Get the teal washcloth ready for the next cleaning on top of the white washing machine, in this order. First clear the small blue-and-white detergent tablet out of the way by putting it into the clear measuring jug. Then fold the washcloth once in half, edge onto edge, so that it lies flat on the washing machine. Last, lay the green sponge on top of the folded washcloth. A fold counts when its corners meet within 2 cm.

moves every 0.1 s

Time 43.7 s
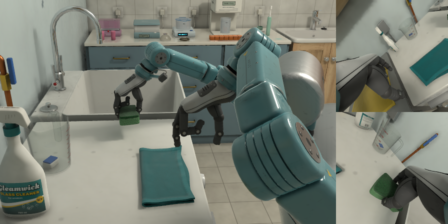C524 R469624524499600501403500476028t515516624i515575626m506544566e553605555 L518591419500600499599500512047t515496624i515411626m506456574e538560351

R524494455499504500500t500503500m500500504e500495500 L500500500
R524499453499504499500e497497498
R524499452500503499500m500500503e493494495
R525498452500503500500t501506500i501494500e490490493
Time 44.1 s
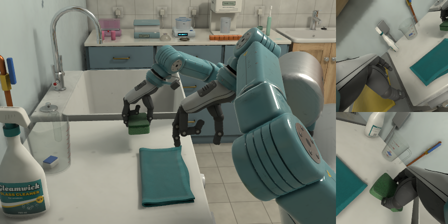C524 R480622502499600501402500482030t515515625i515576625m506544570e552603554 L518591419500600499599500512047t515496624i515411626m506456574e538561351

R525499452499504500500t501508499i501492499m500500499
R524500453499504499500t501509499i501491499m500500497
R524499453499503499500t500508499i500493499
R524499452499503500500t500505499i500495499m500500498
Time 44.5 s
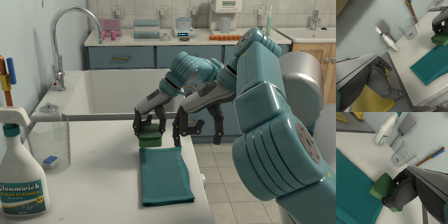C524 R489621484499600500401499487027t515517624i515574625m506544568e544597549 L518591419500600499599500512047t515496624i515411626m506456574e538561351

R523500455500503500500t500504500i500496500e477479477
R521501460500504499500t500503500i501497500m500500501
R517504467m500500502
R513508475499502500500t500504500i500497500m500500503
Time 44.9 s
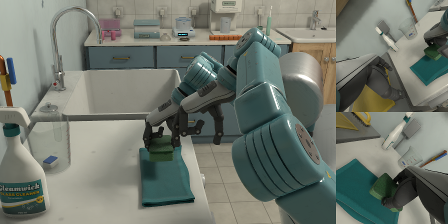C524 R497622466500600500400500492029t515516625i515576626m506544568e534589539 L518591419500600500599500512047t515496624i515411626m506456574e538561351

R509514483t500504500
R505519489m500500502
R503522494t500504499
R501521497m500500502
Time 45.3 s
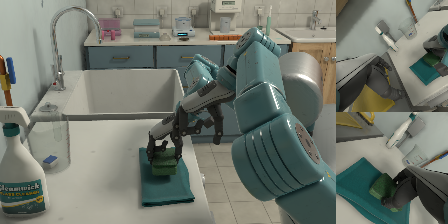C524 R500631461499600500400499493030t515515625i515577626m506544571e530590536 L518591419500600499599500512047t515496624i515411626m506456574e538561351

R500516499t500502500i500498500
Rt500497500i500504500
Rt500490500i500511500m500500502
Rt501489500i501512500
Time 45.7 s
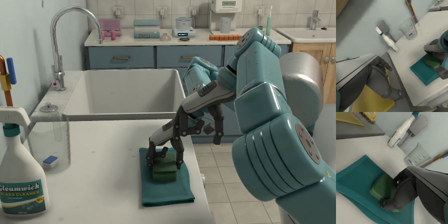C524 R500634460499600499400499493041t515508625i514585626m506544573e529592536 L518591419500600500599500512047t515496624i515411626m506456574e538561351

R500500500t500491499i501510499
Rt500495500
Rt500499500i500502500
hold
Ri500499500
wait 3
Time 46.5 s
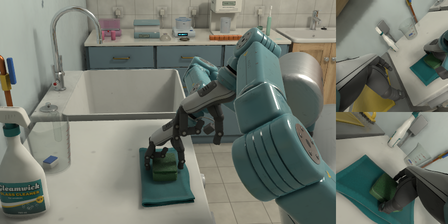C524 R500634460499600499400499493050t515502624i515591625m506544574e529592536 L518591419500600500599500512047t515496624i515411626m506456574e538561351

hold
R500490500
R500478501
R500466502e507484499
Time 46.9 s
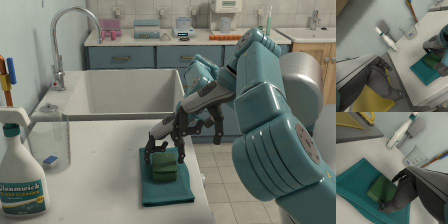C524 R500628461499600499400499493050t515502624i515591625m506544574e530590536 L518591419500600500599500512047t515496624i515411626m506456574e538561351

R499459506e511481501
R499456514
R498457522
R498461526
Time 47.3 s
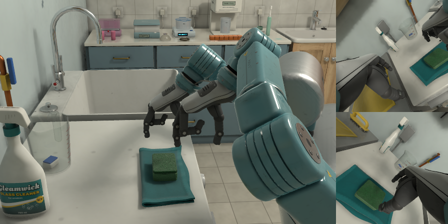C524 R499609467499600499400499493050t515502624i515591625m506544574e536584538 L518591419500600499599500512047t515496624i515411626m506456574e538561351

R498465525
R498473520
R498481514
R499491508
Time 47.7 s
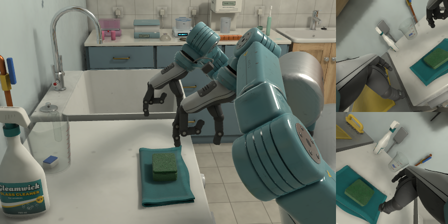C524 R499599475500600499400499493050t515502624i515591625m506544574e540584541 L518591419500600500599500512047t515496624i515411626m506456574e538561351

hold
hold
hold
hold
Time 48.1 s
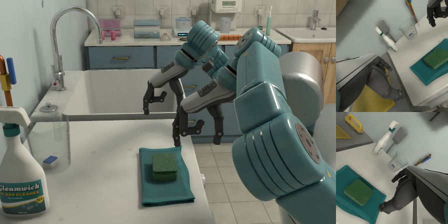C524 R499599476499600499400499493050t515502624i515591625m506544574e540584541 L518591419500600500599500512047t515496624i515411626m506456574e538561351

hold
hold
hold
hold
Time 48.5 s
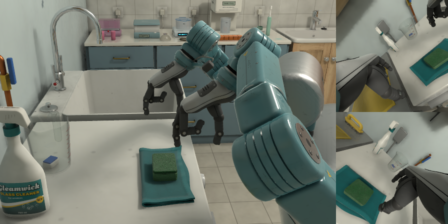C524 R499599475499600500400499493050t515502624i515591625m506544574e540584541 L518591419500600500599500512047t515496624i515411626m506456574e538561351

done
